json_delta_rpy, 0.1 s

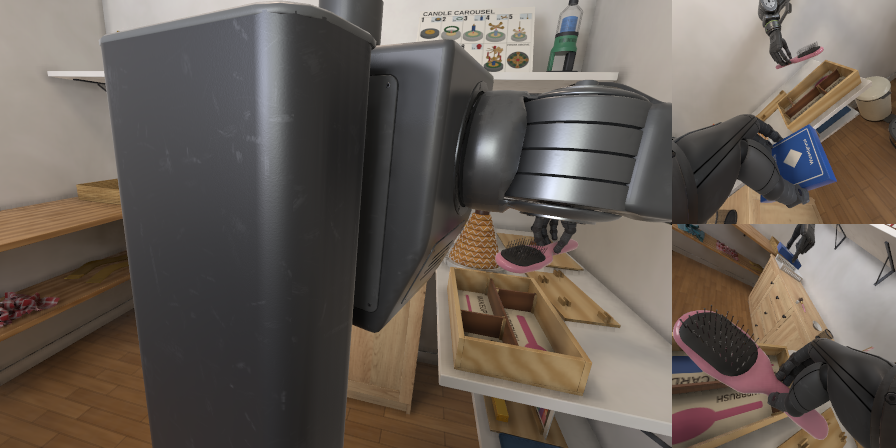R 499 -224 217, -1 1 -100, 42 91 1, 16, tips 13 23 105, 18 51 105, 4 52 104, -10 52 102, -23 48 92. L 500 216 277, 0 0 -100, -36 93 0, 43, tips 12 -2 105, 12 -78 106, 5 -37 53, -8 -36 47, -18 -35 43. Base. Camera -272 -208 422, 81 52 -27, 55 -84 4

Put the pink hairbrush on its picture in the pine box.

{"right": {"position": {"x": 0.0, "y": 0.4, "z": 0.1}, "grip": 0.02}, "left": {"position": {"x": 0.0, "y": 0.5, "z": -0.1}, "grip": 0.35}, "base": {"forward": -0.3, "left": -9.2, "turn_left": -0.3}}
